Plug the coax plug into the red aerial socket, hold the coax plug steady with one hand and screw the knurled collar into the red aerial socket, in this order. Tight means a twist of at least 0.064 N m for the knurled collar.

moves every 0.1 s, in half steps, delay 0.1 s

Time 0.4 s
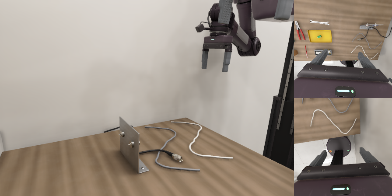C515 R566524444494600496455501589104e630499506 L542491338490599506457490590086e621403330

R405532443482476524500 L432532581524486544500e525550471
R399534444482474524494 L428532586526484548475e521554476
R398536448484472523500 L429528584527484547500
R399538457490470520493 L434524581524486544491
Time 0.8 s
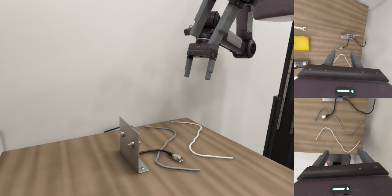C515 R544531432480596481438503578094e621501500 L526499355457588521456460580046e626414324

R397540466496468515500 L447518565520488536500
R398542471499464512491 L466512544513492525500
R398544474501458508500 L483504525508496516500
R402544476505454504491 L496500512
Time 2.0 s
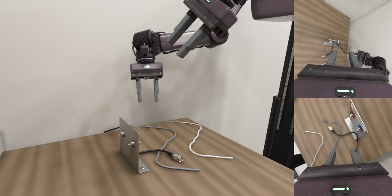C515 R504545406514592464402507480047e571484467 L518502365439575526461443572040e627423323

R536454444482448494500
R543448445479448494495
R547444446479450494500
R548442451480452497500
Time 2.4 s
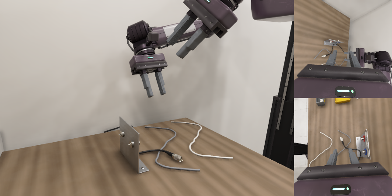C515 R513535393533585460418505443036e563473459 L518502365439575527461442572040e627423323

R542450462482462496500
R530466475487476497500
R517480491494488498500
hold
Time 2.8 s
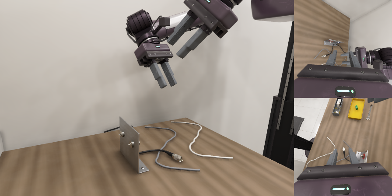C515 R519527386543581460432500427036e560466457 L518502365439575527461442572040e627423323

hold
R503498505500500500500
hold
hold
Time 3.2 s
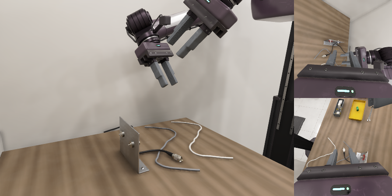C515 R519527386543581460432500427036e559466456 L518502365439575527461442572040e627423323

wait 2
R505496509 L502498504
R507494511 L502496507
hold
L502498504
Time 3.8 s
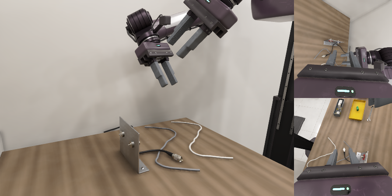C515 R519527386543581460432500427036e560467456 L518502366439575527461442572040e627423323

hold
hold
R503498505
R503506505e491502505 L502508504e489504504
R505518507e491516505 L502520504e489516504
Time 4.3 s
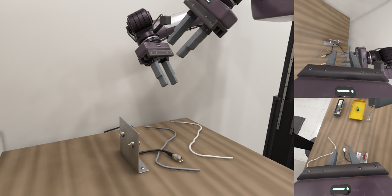C515 R519528386543581460432500427036e559467457 L518503366439575527461443572040e627423323

R503530505e495530503 L500530503e492532504
R502538504e496536502 L500538503e493544502
R505548504e495538503 L502550501e492550504
R505548504e493538505 L502548501e492548504
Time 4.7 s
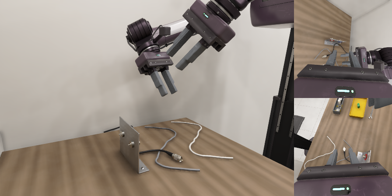C515 R519537386543581460432500427036e559475457 L518512365439575527461443572040e627432323

R503540505e495538503 L502540504e492544504
R503536505e496538502 L502538504e493542502
R505536504e496538502 L502538504e493542502
R505538504e496538502 L502540504e493544502
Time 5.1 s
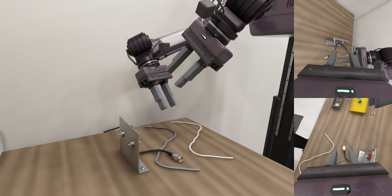C515 R519547386543581460432500427036e559485457 L518521366439575527461442572040e627441323

R505538504e496538502 L503540502e493544502
R503538505e496538502 L502540501e493544502
R503540505e496538502 L502540501e493544502
R503538505e496536502 L502538504e493544502
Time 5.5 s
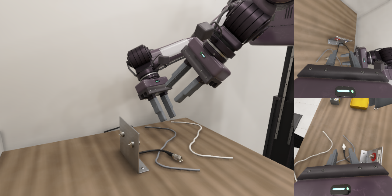C515 R519556386543581460432500427036e559494457 L518531366439575527461443572040e627450323

R505534504e496534502 L502536504e493540502
R503532502e494534501 L500536503e493538502
R503536502e496538502 L500538503e493542502
R503536505e496538502 L502538501e493544502
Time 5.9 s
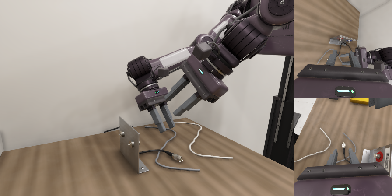C515 R519565386543581460432500427036e559503457 L518539366439575527461442572040e627459323

R503528505e497536500 L503530502e496540502
R503516505e496524499 L502516504e496528502
L500504503
hold
